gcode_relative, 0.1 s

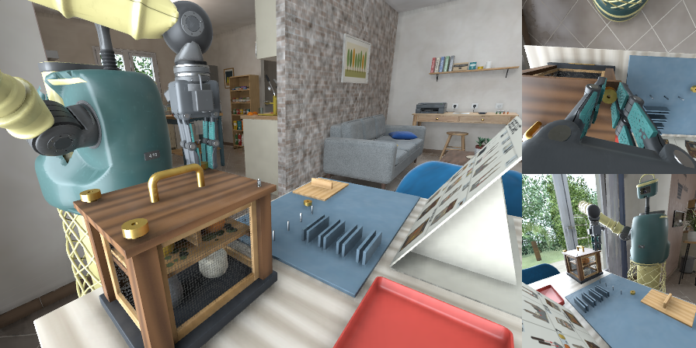R 618 -188 214, 1 -1 -100, 42 91 0, 21. Base. Camera 970 -546 328, -49 82 -29, 86 50 -3

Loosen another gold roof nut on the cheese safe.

G91 G1 X0.0 Y0.0 Z0.0 A-0.1 B0.1 C0.3 S12.4
